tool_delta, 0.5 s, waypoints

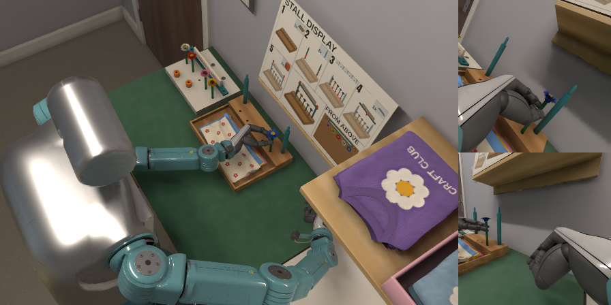R 273 1322 595, -33 67 67, 64 -37 68, 0, tips 21 44 80, 18 47 124, 6 44 75. L 156 1287 811, 98 20 -9, -10 4 -99, 3, tips 15 -37 124, 21 -56 126, 4 -55 126. Base. Camera 1399, 1 86 51, 100 -2 0

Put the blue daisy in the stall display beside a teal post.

Rt500500500i500500500m500500500 L490500502500500500497t501492498i501504498m499503498 B500500500
